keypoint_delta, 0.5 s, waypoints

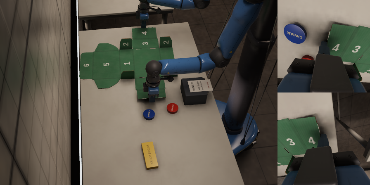R 26 1379 1729, 0 100 -1, -6 1 100, 0. L 63 1378 1157, -1 100 1, -7 -1 100, 0. Base. Camera 2299, 0 75 66, 100 0 0

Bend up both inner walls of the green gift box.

R500462502504486440503498447 L501462499495488558496499551 B500500500
